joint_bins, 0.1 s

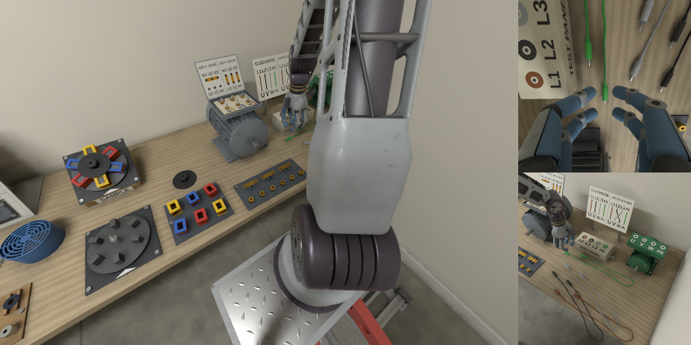R joints 35 31 106 -3 41 147, 740 -314 78, -1 -3 -100, -100 0 1, 22, tips 18 -19 146, 18 19 147, -18 19 147, -18 -19 147. Torso joints 359. Base. Camera 293 148 525, 53 -35 -78, -55 -84 0

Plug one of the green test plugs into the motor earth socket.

128 132 129 128 123 128 45 128 128 128 128 128 128 128 128 128 128 128 128 128 128 128 128
